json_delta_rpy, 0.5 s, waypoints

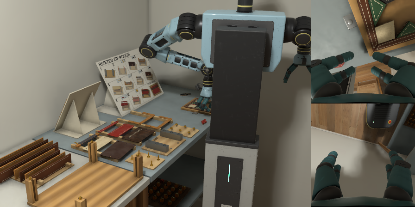R 304 -275 195, 0 0 -100, 0 100 0, 112, tips 19 -66 131, 19 66 131, -19 66 131, -19 -66 131. L 202 140 29, -4 -7 -100, 80 -60 1, 34, tips 19 25 109, 19 -25 110, -19 -25 109, -19 25 109. Base. Camera -1571 -73 739, 90 25 -35, 27 -96 0

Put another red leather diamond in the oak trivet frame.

{"right": {"position": {"x": -0.1, "y": 0.0, "z": 0.0}, "thumb": {"thumb_x": 0.0, "thumb_y": 0.1, "thumb_z": 0.0}, "index": {"index_x": 0.0, "index_y": -0.1, "index_z": 0.0}, "middle": {"middle_x": 0.0, "middle_y": -0.1, "middle_z": 0.0}, "ring": {"ring_x": 0.0, "ring_y": 0.1, "ring_z": 0.1}}, "left": {"position": {"x": -101.7, "y": 5.9, "z": -6.0}, "rotation": {"roll": 0.3, "pitch": 0.4, "yaw": -34.1}, "grip": 0.30, "thumb": {"thumb_x": 0.0, "thumb_y": 0.1, "thumb_z": 0.3}, "index": {"index_x": 0.0, "index_y": -0.4, "index_z": -0.2}, "middle": {"middle_x": 0.0, "middle_y": -0.1, "middle_z": -0.1}, "ring": {"ring_x": 0.0, "ring_y": -0.4, "ring_z": -0.1}}, "base": {"forward": 0.1, "left": -0.1, "turn_left": 0.0}}
